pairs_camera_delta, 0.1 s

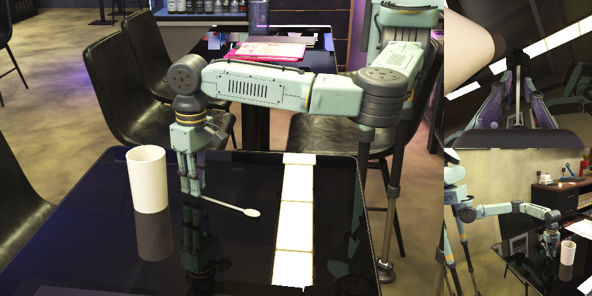R -58 78 1076, 3 90 42, 57 -36 73, 22. Camera 556, -3 -90 -42

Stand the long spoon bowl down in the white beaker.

position x=+0 y=+5 z=+3 rotation rx=-0.1 ry=+0.1 rz=+0.1 grip=-1
